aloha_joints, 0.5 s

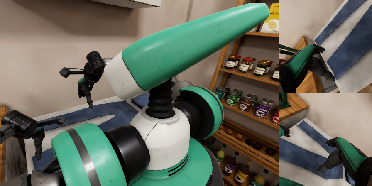R joints 119 17 -83 109 -104 96 -90, 426 64 1098, 0 0 -100, 100 0 0, 96, tips 15 -12 123, 21 106 124, 4 106 125, -13 107 122, -28 104 102. L joints 57 92 -50 138 63 -61 42, 420 270 946, 2 7 -100, -98 21 0, 96, tips 15 12 123, 21 -106 124, 4 -106 125, -13 -107 122, -28 -104 102. Torso joints 231. Base. Camera -138 250 1420, 67 -60 -44, -64 -76 8
[0.989, 1.598, -0.881, 2.416, 1.092, -1.061, 0.726, 1.00, 0.015, 0.012, 0.123, 0.021, -0.106, 0.124, 0.004, -0.106, 0.125, -0.013, -0.107, 0.122, -0.028, -0.104, 0.102, 2.069, 0.295, -1.457, 1.902, -1.822, 1.684, -1.564, 1.00, 0.015, -0.012, 0.123, 0.021, 0.106, 0.124, 0.004, 0.106, 0.125, -0.013, 0.107, 0.122, -0.028, 0.104, 0.102, 0.231, 0.000, 0.000, 0.000]

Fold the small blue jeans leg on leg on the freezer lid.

[0.957, 1.646, -0.917, 2.445, 1.077, -0.976, 0.785, 1.00, 0.015, 0.012, 0.123, 0.021, -0.106, 0.124, 0.004, -0.106, 0.125, -0.013, -0.107, 0.122, -0.028, -0.104, 0.102, 2.072, 0.294, -1.455, 1.900, -1.819, 1.687, -1.565, 1.00, 0.015, -0.012, 0.123, 0.021, 0.106, 0.124, 0.004, 0.106, 0.125, -0.013, 0.107, 0.122, -0.028, 0.104, 0.102, 0.231, 0.000, 0.000, 0.000]
